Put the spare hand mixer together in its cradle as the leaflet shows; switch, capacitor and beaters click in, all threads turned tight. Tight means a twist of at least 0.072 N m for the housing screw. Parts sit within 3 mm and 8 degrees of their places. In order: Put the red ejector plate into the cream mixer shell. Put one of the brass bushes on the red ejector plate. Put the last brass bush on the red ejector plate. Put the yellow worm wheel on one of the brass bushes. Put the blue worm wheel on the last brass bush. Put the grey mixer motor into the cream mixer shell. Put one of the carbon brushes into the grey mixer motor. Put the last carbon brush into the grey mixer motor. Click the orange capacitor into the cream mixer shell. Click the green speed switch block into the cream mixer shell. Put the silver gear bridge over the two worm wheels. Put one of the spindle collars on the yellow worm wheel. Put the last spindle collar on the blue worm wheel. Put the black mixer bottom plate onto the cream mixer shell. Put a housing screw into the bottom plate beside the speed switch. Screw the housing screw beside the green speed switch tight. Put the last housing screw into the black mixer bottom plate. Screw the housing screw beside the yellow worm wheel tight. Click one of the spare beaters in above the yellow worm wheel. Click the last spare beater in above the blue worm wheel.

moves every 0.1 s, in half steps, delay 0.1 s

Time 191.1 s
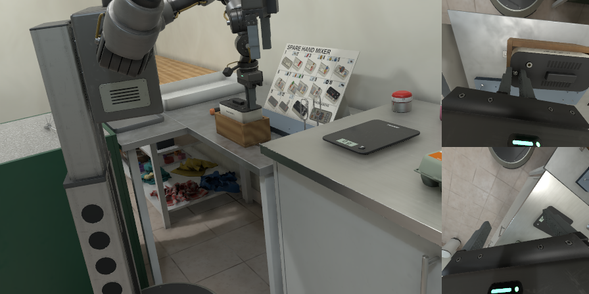C521 R521551510500600500530500595110e494469453 L516615619499600499464500593016e503511668

L500500500500382500500
L500500500500378500500
L500500500500378500500
L498500501501376502500
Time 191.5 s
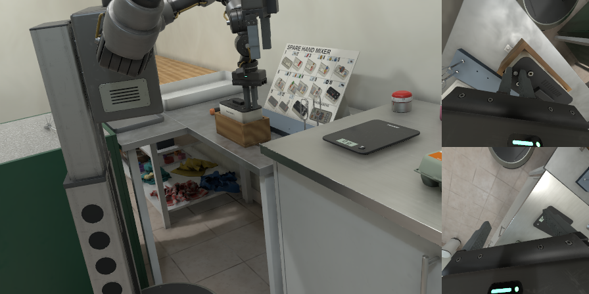C521 R521551510500600500530500595110e494469453 L516615619500600499411500546016e503513669

L500500500501376502500e501506502
L500500500500380500500
L500498500500380500500
L498498501501378502500e500506500
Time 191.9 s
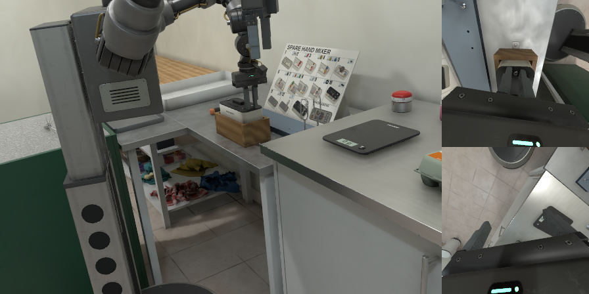C521 R521551510500600500530500595110e494469453 L516615619500600499408499461016e503515670

L498500501501376502500
L500500500500376500500
L500500500500378500500
L500500500501378502500e502506499
